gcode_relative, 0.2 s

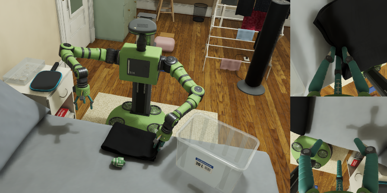R 461 -269 174, 13 5 -99, 77 -64 7, 89. L 559 221 37, 7 -25 -97, 4 -97 26, 21. Camera 1692 281 1222, -80 -11 -58, -18 98 6

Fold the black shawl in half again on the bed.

T2 G91 G1 X0.3 Y0.4 Z0.2 A0.0 B0.0 C0.0 S11.2
